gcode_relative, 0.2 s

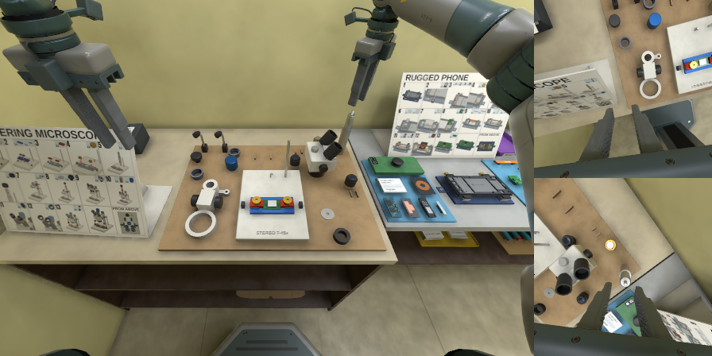R 758 -282 239, -1 0 -100, 69 -73 -1, 41. L 467 297 300, 0 0 -100, -11 -99 0, 32. Base. Head 0 48. Camera 135 1 560, 67 0 -74, 0 -100 0

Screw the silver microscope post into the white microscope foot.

T1 G91 G1 X0.3 Y-0.5 Z-0.9
